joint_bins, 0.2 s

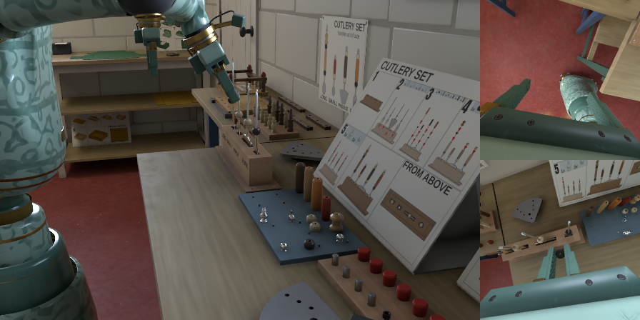R joints 107 37 -100 116 95 -95 -66, 523 -141 194, 46 -3 -89, -6 -100 1, 17. L joints 134 69 -127 127 -111 96 -156, 387 317 190, 0 0 -100, 0 -100 0, 110. Torso joints 302. Base. Camera 295 -1134 402, 22 92 -33, 97 -24 -1

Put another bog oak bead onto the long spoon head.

137 99 131 112 145 120 138 0 128 128 128 128 128 128 128 255 128 128 128 128
